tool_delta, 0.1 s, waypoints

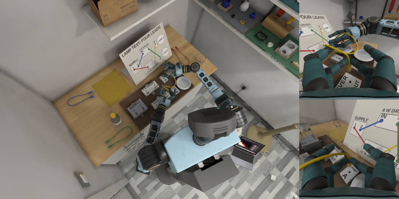R 111 1119 641, -96 29 1, 1 1 100, 66, tips 19 -41 131, 19 41 131, -19 9 127, -19 -9 127. L 136 1101 493, 36 6 93, 93 1 -36, 66, tips 19 42 131, 19 -41 131, -19 -9 126, -19 8 126. Base. Camera 1260, 0 94 35, 100 0 0

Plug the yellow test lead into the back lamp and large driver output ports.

R486503506500500500499t500500500i500500500m500487492r500514492 L475503506501499500501t500500500i500500500m500513493r500487493 B500500500
